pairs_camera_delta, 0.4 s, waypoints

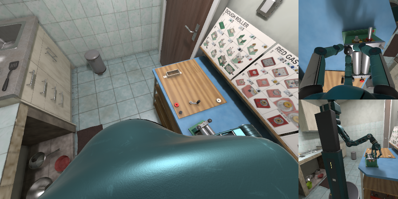R 476 259 650, 0 48 88, -99 -10 6, 29, tips 0 -23 153, 20 11 152, -20 12 153. Base. Camera 812, 0 -47 -88

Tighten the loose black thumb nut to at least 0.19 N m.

position x=+0 y=+1 z=+0 rotation rx=+0.0 ry=-2.9 rz=-6.4 grip=-4 thumb thumb_x=+0 thumb_y=+3 thumb_z=+0 index index_x=-2 index_y=-1 index_z=+0 middle middle_x=+3 middle_y=-2 middle_z=+0 | base forward=+0 left=+0 turn_left=+0.0
